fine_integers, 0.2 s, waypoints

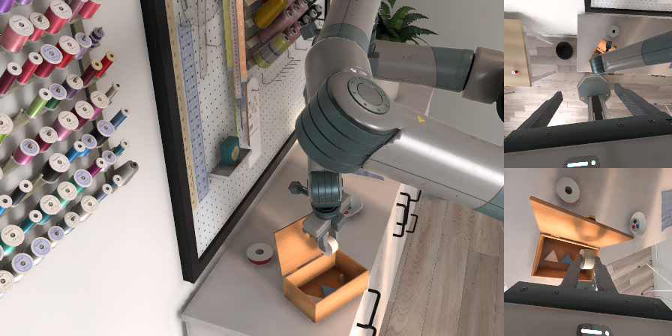R 484 -115 153, -2 -39 -92, -54 -77 34, 31. L 441 41 560, 0 0 -100, 0 -100 0, 128. Camera 408 967 1059, 20 -82 -53, -98 -21 -5
48394,-11456,15266,26348,-7711,1318,3062,44086,4065,56004,31398,34,-27,12800

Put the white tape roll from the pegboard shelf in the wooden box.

47845,-12193,12943,25841,-9520,1162,2672,44111,3992,56010,31406,34,-15,12800
